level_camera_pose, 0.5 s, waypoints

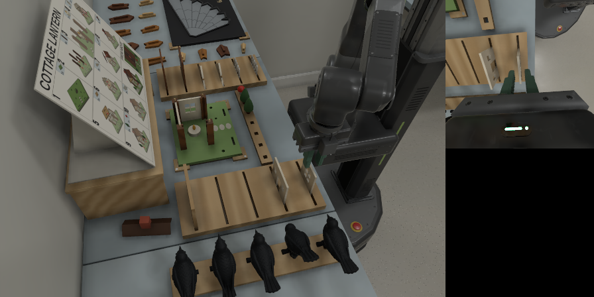R 205 650 491, -1 100 0, 97 1 22, 20. Base. Camera 763, -1 77 63, 100 2 0
R551663373499600500597501522020 B500500500

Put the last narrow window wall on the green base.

R551670373
